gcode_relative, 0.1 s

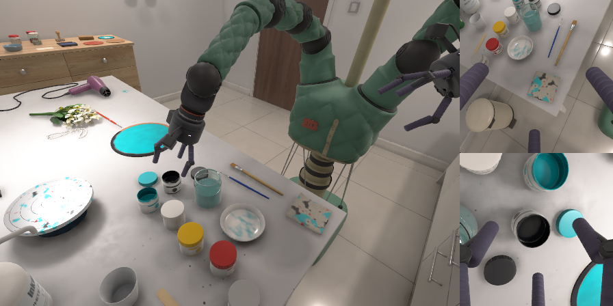R 785 -153 106, 33 -18 -93, 82 -44 38, 83. L 473 227 319, 52 -58 -63, -69 -72 10, 102. Camera 1029 281 497, -60 -55 -59, -70 71 5

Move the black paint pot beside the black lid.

T1 G91 G1 X0.9 Y-2.1 Z-3.4
